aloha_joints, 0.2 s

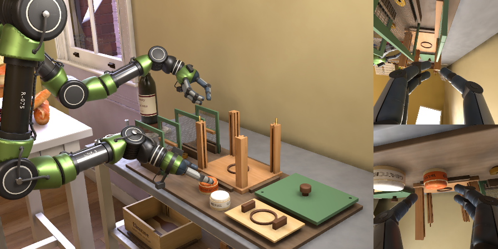R joints -6 -24 116 -57 -60 -45, 482 -275 74, 81 -3 -59, 4 100 0, 72, tips 0 -45 145, 12 44 147, -12 44 147. L joints -5 28 79 39 -57 -158, 705 -7 211, 3 -81 -59, 100 4 -1, 18, tips 0 18 146, 12 -17 147, -12 -17 147. Torso joints 709. Base. Camera -236 -1290 688, 52 78 -34, 82 -57 -6
[-0.091, 0.488, 1.385, 0.688, -0.988, -2.751, 0.14, 0.000, 0.018, 0.146, 0.012, -0.017, 0.147, -0.012, -0.017, 0.147, -0.106, -0.424, 2.026, -0.997, -1.042, -0.777, 0.57, 0.000, -0.045, 0.145, 0.012, 0.044, 0.147, -0.012, 0.044, 0.147, 0.709, 0.000, 0.000, 0.000]

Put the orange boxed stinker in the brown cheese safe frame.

[-0.092, 0.483, 1.364, 0.696, -0.966, -2.770, 0.14, 0.000, 0.018, 0.146, 0.012, -0.017, 0.147, -0.012, -0.017, 0.147, -0.106, -0.424, 2.027, -0.997, -1.042, -0.777, 0.57, 0.000, -0.045, 0.145, 0.012, 0.044, 0.147, -0.012, 0.044, 0.147, 0.709, 0.000, 0.000, 0.000]
